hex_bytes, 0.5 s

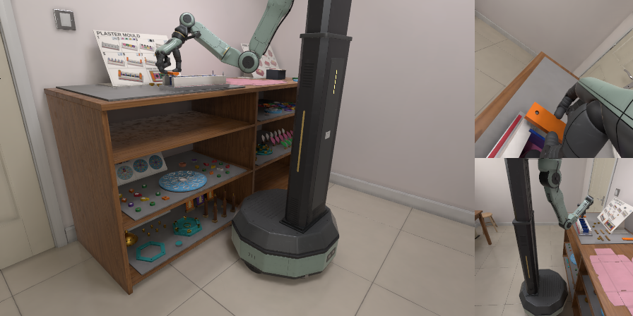R -313 84 1328, 0 100 -1, -71 -1 -70, 14, tips 22 33 129, 23 79 130, 8 54 75, -13 51 67. Base. Camera 1045, 1 35 94, 100 -2 0

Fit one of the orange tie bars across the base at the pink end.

804800895800800800FFA800800800800800800800800800800800800800800800
